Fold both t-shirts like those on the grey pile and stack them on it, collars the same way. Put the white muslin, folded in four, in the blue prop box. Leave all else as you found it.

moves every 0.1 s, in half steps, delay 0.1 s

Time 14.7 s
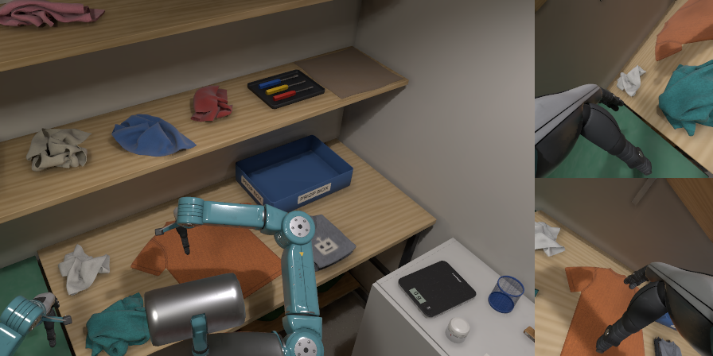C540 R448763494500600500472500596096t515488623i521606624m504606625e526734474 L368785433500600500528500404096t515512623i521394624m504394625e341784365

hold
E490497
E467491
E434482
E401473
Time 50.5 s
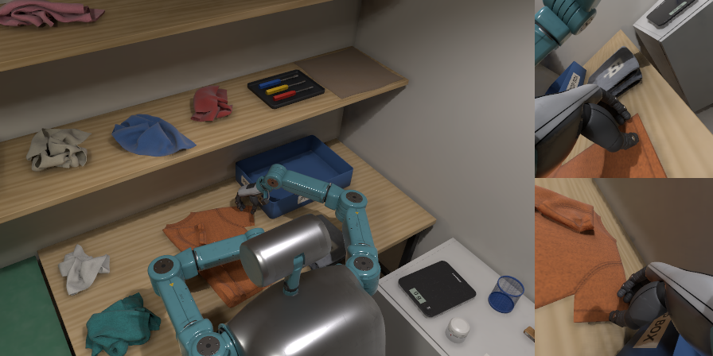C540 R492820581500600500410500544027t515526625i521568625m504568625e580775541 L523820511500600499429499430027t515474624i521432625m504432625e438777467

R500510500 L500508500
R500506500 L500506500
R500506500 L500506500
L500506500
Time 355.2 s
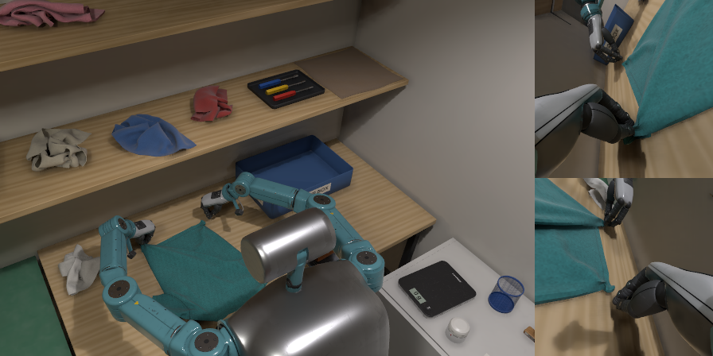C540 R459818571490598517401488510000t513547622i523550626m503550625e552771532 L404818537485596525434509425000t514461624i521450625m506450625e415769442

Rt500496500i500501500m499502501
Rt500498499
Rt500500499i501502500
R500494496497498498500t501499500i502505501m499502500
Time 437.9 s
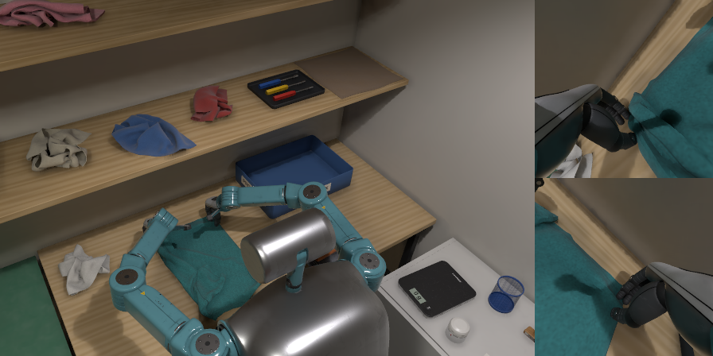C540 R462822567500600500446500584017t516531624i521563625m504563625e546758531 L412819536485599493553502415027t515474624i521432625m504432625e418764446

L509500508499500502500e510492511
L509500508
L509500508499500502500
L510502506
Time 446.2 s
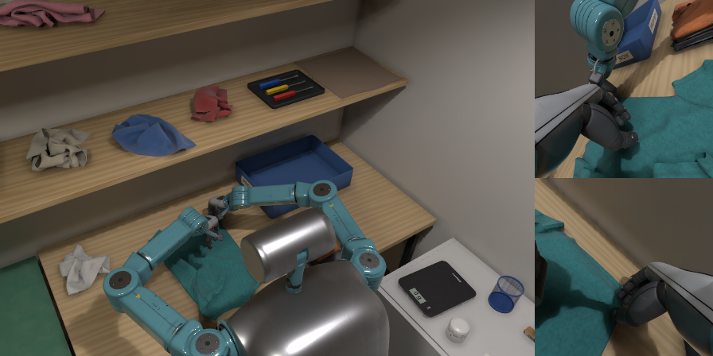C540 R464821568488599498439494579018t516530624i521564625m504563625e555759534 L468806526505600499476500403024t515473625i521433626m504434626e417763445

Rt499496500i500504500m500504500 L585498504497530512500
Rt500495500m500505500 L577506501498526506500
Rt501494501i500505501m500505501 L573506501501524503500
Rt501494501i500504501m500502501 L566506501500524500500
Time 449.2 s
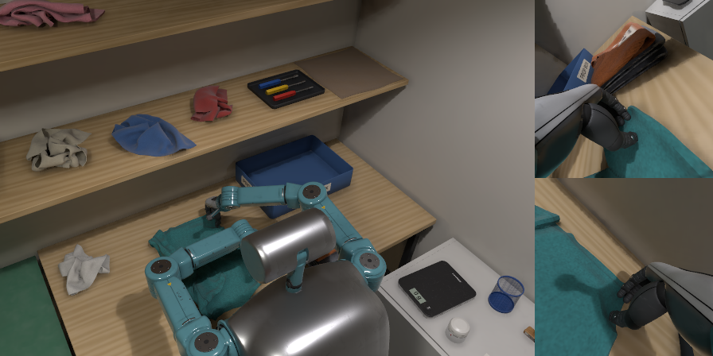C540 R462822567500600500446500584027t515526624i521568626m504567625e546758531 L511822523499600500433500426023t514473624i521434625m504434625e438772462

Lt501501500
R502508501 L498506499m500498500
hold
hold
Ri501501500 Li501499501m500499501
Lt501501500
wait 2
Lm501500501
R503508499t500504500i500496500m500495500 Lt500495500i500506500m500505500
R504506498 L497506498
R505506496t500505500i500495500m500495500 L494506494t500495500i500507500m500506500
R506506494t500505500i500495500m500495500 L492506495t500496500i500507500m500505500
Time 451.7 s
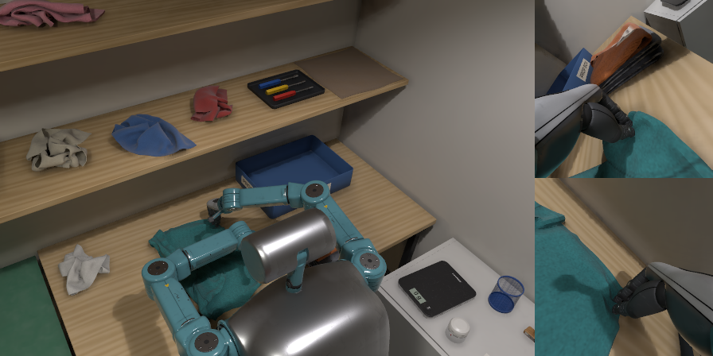C540 R464821564500600500446500584000t515539626i521553626m504548626e548758532 L510822521499600500433499426000t514462625i519450626m504451625e436772460

Lt506464481i497524487
Rt504536481 Lm502511494
Rm502490494 Lt507465482
hold
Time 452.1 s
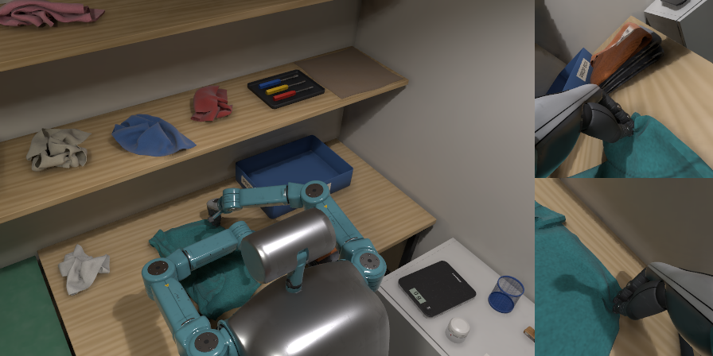C540 R464822565500600500446500584000t515540625i522550626m504544624e548758532 L510822521499600500433499426000t512460624i521453624m503450625e436772460

hold
R500500500501500498500m502491494 L496494500
R500494500502500497500 L494482498502500497500
R498486499502500497500 L494470498503500495500
R497482498504500498500 L493466496503500495500
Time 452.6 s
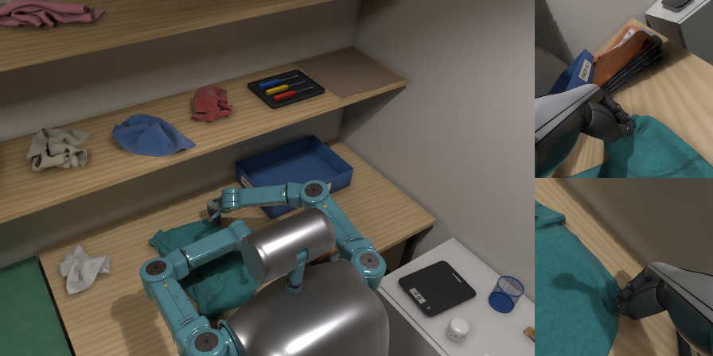C540 R464821565502600501447500585000t516540625i522550626m504544624e547757531 L509819521500600501433501426000t512459624i521454624m503449625e435771460

R495480497504500498500 L492466495502500494500
R495482497503500495500 L490466494503500492500
R492482497503500495500 L488466493504500493500
R492482497505500496500 L486466491504500493500
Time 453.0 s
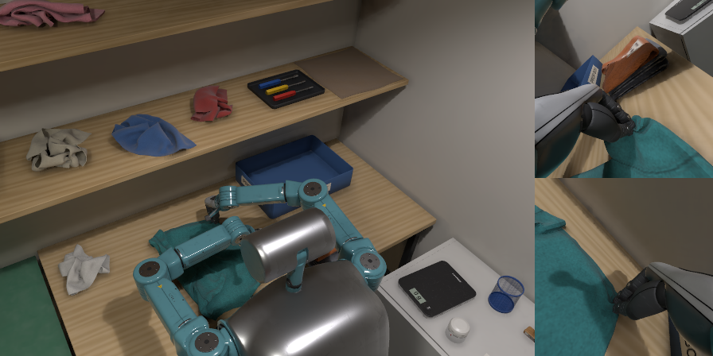C540 R463817564504600504447499584000t516540625i522550626m504545624e546755531 L507812520505600503433506426000t512459624i521454624m503449625e431769458

R490480494505500496500 L483466489504500493500
R488480493506500494500 L478464486504500493500
R486482491506500494500 L474464481505500492500
R486484489506500494500 L471468479505500492500
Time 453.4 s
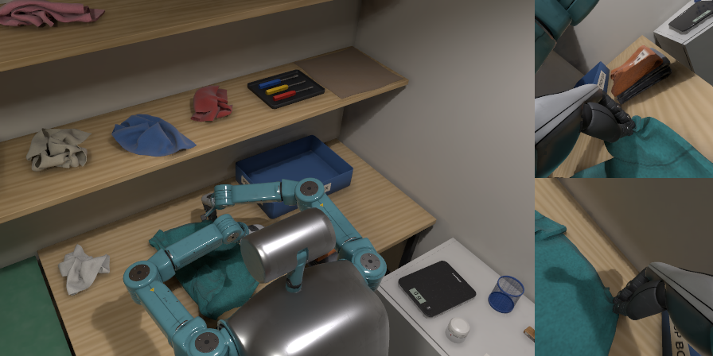C540 R461812563508599508446498584000t516540625i522550626m504545624e543753529 L503804517510599507433512426000t512459624i521454624m503449625e426768454

R482486487506500494500 L469472478505500492500e465492466
R481488485506500494500 L467478477505500492500
R481490485509500494500 L464484475506500490500
R479492484510500492500 L460488473507500488500
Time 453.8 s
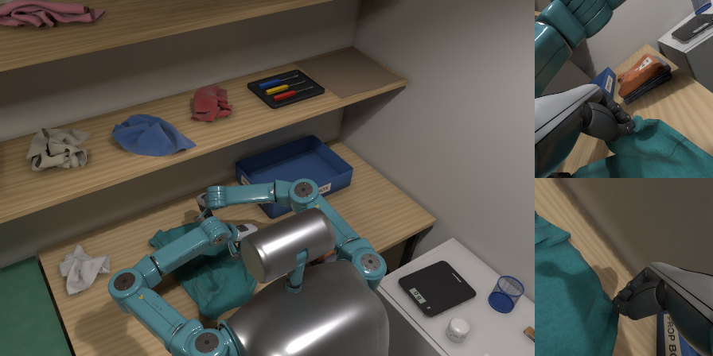C540 R457809560512599512446496584000t516540625i522550626m504545624e538751526 L497798513516598511434519427000t512459624i521454624m503449625e418767446

R477494483510500492500 L459492472507500488500
R476496482510500492500 L459496472507500488500
R476500485508500491500 L460504473507500488500
R478506486507500493500 L464510475506500490500
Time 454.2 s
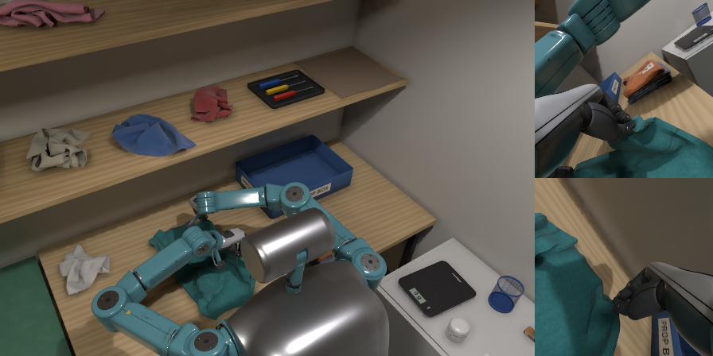C540 R453808557518597519446493584000t516540625i522550626m504545624e531751521 L488797507525595517437529428000t512459624i521454624m503449625e410770434

R482512487509500494500 L467520477505500492500
R484516488509500494500 L471530479505500492500
R484518488506500494500e475528480 L471534479506500490500
R484518488506500494500 L472536480506500490500
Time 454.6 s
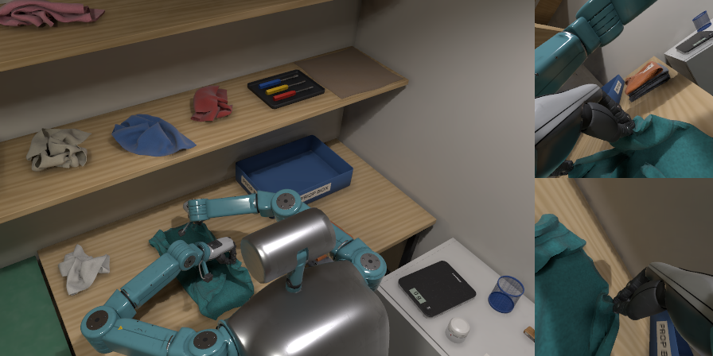C540 R449811554523594525445491583000t516540625i522550626m504545624e524753516 L482801502531593522439537430000t512459624i521454624m503449625e406775423

R486516489506500494500 L473534483505500492500
R485514490506500494500 L473530483504500493500
R486514491506500494500e480524476 L475526484504500493500t507465482m502513493
R488514490507500497500e484526480 L477526483504500493500
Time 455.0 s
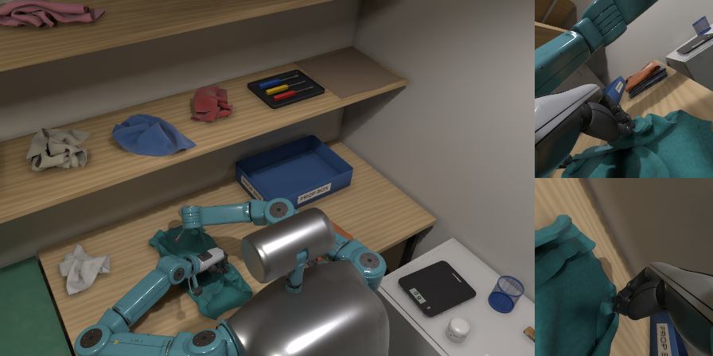C540 R446814552526592528445490583000t516540625i522550626m504545624e519758511 L476808498537589525441544432000t512459624i521454624m503449625e404780412

R489512491505500496500e483522478 L479526484504500493500
R489510491505500496500 L482526484504500493500
R490510494505500496500 L480522487503500495500
R492510495504500498500 L483518489503500495500
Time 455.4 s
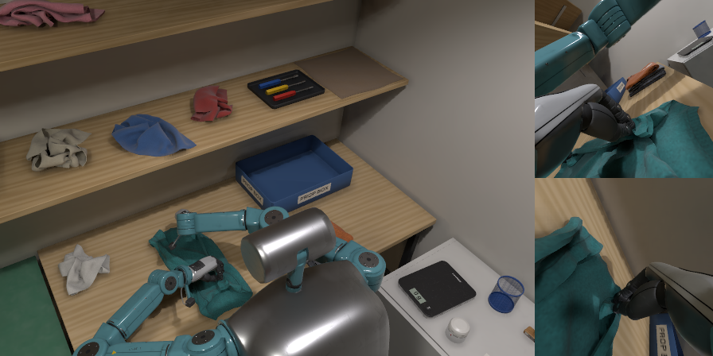C540 R444816550529590532445489583000t516540625i522550626m504545624e516763506 L472813495541587528444549433000t512458624i521454624m508446627e404783404

R495506497 L490512494
hold
hold
hold
R497502501 L498502496496500507500e495484504
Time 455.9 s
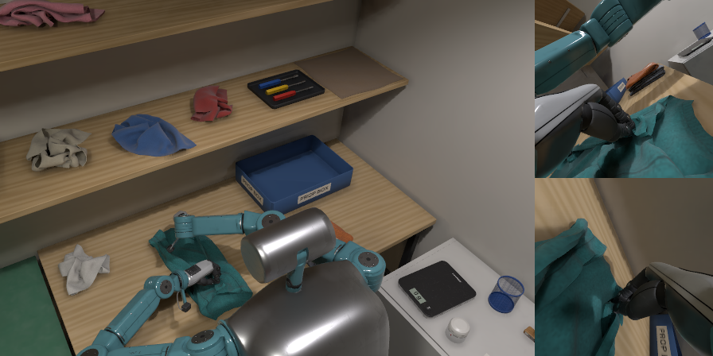C540 R443817550530590533445488583000t516540625i522550626m504545624e514764503 L470815494543586529445550434000t512458624i521454624m508446627e404785401

R494502498499500502500e497512493 L494502494493500512500e491476506
R492504497e499514494 L491502492491500514500e494476506
R494504498498500503500e498510496 L492502490491500514500
L496500495495500508500
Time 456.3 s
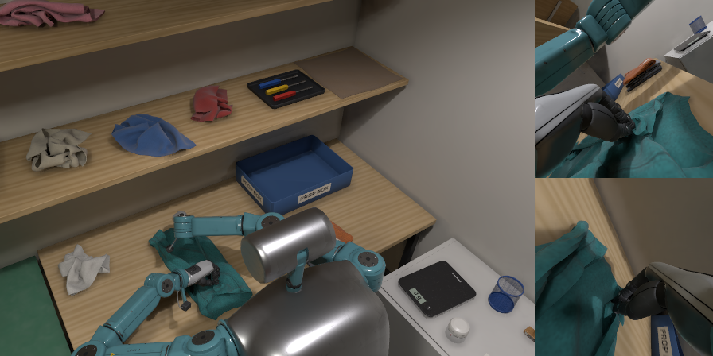C540 R442818550529590532445488583000t515540625i522550626m504545624e513766502 L469816493536589526441544432000t512458624i521454624m508446627e403782402

R498500499 L498500499
hold
hold
hold
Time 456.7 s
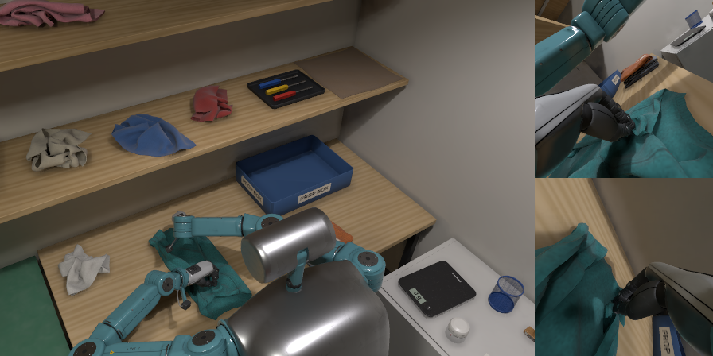C540 R441818549528591532445488583000t515540625i522550626m504545624e513766501 L468816492533591524440540431000t512458624i521454624m508446627e403780402

hold
hold
L501498498
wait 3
R496500502499498502500t504532484i496479489m501494495 L497500498496500507500t507470485i497517491m497515492
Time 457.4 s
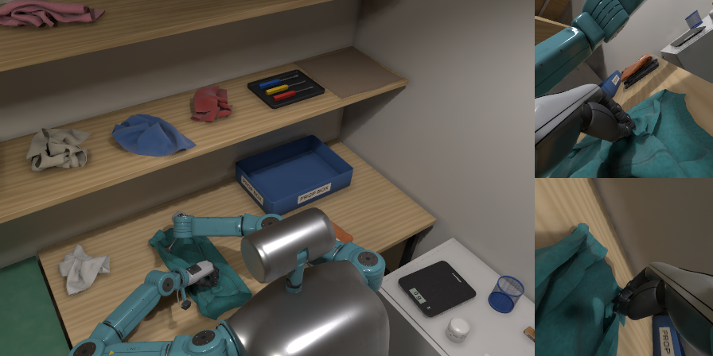C540 R441818549528591532445488583000t515540625i522550626m504545624e513766501 L468816492533591524440540431000t512458624i521454624m508446627e403780402

R493500503497498505500t501514493i498495497m500506499 L493500496490500512500t505487493i499501498m497505495
R491502504493500507500t500492499i499512500m500522503 L489500495488500516500t504508499i500485501m496491499
R490502505493500507500t500483500i499517500m500523501 L487502494487500518500t504515500i500479501m497487499
R488500504495498508500t501480501i499519500m501518501 L488502493487500518500t505518502i500479501m498487499
